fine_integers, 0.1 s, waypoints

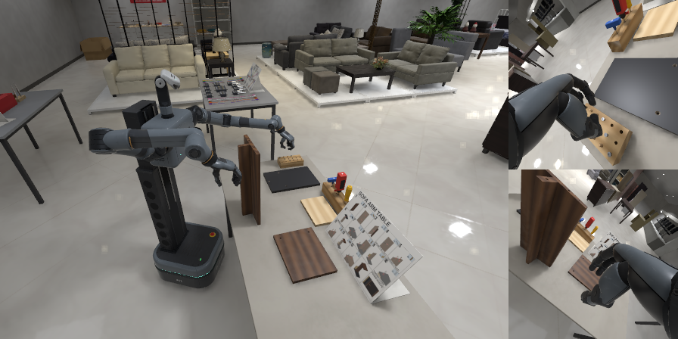R 496 -342 1157, 2 0 -100, 82 58 2, 45, tips 17 16 124, 26 78 124, 6 78 124, -15 78 121. L 644 480 879, -2 -1 -100, -100 8 2, 8, tips 18 -27 107, 25 -60 108, 6 -44 75, -13 -41 66. Base. Camera 831 -1157 1799, -21 80 -56, 97 25 -1
49630,-34245,115718,14320,27726,137,4526,1703,1590,12373,2635,7765,12446,560,7766,12437,-1536,7789,12099,64406,48006,87869,21168,-22914,-91,783,1764,-2744,10709,2514,-5967,10762,560,-4388,7453,-1315,-4062,6620,0,0,0

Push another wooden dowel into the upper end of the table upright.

49644,-34263,115695,14323,27738,139,4525,1725,1547,12364,2667,7746,12427,560,7770,12432,-1549,7782,12096,65835,49261,85579,21809,-22467,-71,360,1716,-2832,10798,2559,-6094,10815,560,-4384,7499,-1314,-3959,6655,43,0,0
